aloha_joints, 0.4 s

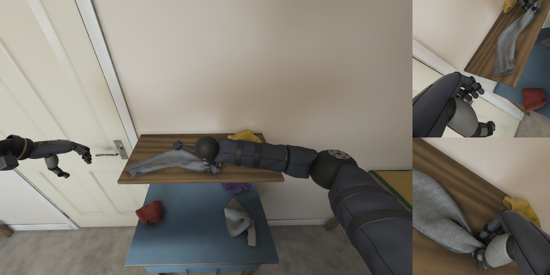R joints 78 16 -89 91 -140 88 -89, 589 -15 1136, 1 -1 -100, 97 -24 1, 4, tips 15 32 125, 22 51 126, 4 51 126, -13 48 122, -28 49 110. L joints 18 56 13 98 79 -87 -29, 502 440 1225, 7 -5 -100, -82 56 -9, 55, tips 15 -12 124, 21 -82 125, 4 -82 125, -13 -83 122, -27 -84 109. Torso joints 915. Base. Head 0 38. Camera 136 0 1639, 79 0 -62, 0 -100 0
[0.320, 0.979, 0.220, 1.710, 1.381, -1.517, -0.498, 0.57, 0.015, -0.012, 0.124, 0.021, -0.082, 0.125, 0.004, -0.082, 0.125, -0.013, -0.083, 0.122, -0.027, -0.084, 0.109, 1.358, 0.281, -1.562, 1.596, -2.436, 1.535, -1.550, 0.04, 0.015, 0.032, 0.125, 0.022, 0.051, 0.126, 0.004, 0.051, 0.126, -0.013, 0.048, 0.122, -0.028, 0.049, 0.110, 0.915, 0.000, 0.000, 0.000, -0.002, 0.664]

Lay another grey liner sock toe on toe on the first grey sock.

[0.323, 0.978, 0.217, 1.708, 1.381, -1.517, -0.498, 0.57, 0.015, -0.012, 0.124, 0.021, -0.082, 0.126, 0.004, -0.082, 0.125, -0.013, -0.083, 0.122, -0.027, -0.084, 0.109, 1.363, 0.277, -1.563, 1.592, -2.433, 1.537, -1.556, 0.00, 0.016, 0.048, 0.120, 0.020, 0.042, 0.123, 0.005, 0.048, 0.124, -0.013, 0.047, 0.122, -0.028, 0.049, 0.109, 0.914, 0.000, 0.000, 0.000, 0.000, 0.663]
